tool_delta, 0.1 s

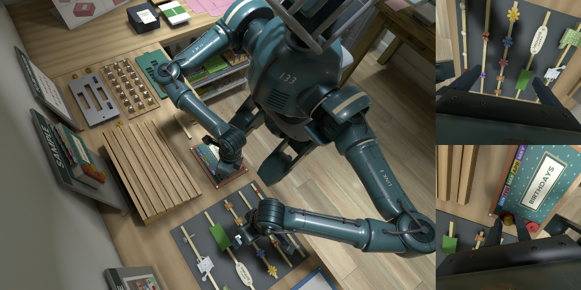R 103 880 391, 0 100 -1, 35 1 94, 28. L 175 825 170, 0 100 0, -84 0 -54, 110. Base. Camera 936, 8 87 49, 100 -9 0

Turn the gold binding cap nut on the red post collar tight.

R500500500500500497508 B500500500
